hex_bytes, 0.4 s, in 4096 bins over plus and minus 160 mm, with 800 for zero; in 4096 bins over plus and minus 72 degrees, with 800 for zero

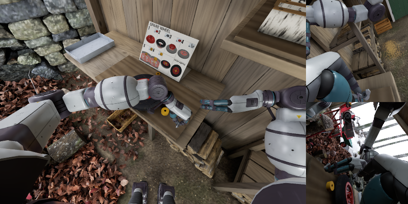R 293 477 315, -46 69 56, -89 -30 -35, 119, tips 21 -14 152, 30 130 154, 6 130 155. L 140 596 270, 9 100 -2, -94 9 34, 0, tips 22 -49 153, 25 -68 155, 9 -54 84. Base. Head 5 56. Camera 1527, 0 83 56, 100 0 0

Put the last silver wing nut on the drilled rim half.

80080080080080080000080080080080080080080080080071E9895F97FE7E667EFFF8008008008008008008007F37D3800800800800800
